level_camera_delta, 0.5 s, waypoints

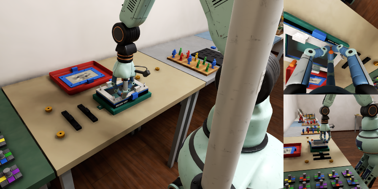R -43 441 664, -1 100 -2, -74 -2 -67, 7, tips 0 -10 146, 10 6 146, -12 6 146. Base. Camera 509, 4 55 83, 100 -8 0

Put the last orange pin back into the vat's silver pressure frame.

R500500500500500500493t500501500i499500500m501500500 B499500500
